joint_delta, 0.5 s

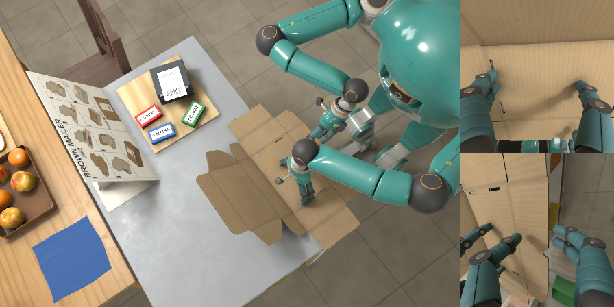R joints 108 45 -73 135 -122 102 109, 426 -39 794, 48 1 -88, -88 -2 -48, 50, tips 0 -34 146, 12 33 147, -12 33 147. L joints 132 44 -98 87 -77 73 -26, 565 37 798, 7 0 -100, -6 -100 -1, 126, tips 0 72 146, 12 -70 147, -12 -71 147. Torso joints 327. Base. Camera 850 293 2018, -13 -34 -93, -84 54 -8

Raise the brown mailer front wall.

R500535517480512474452485t500504499i500497499m500497499 L493493495497492495504499t500499500i500500500m500501500 B500500500
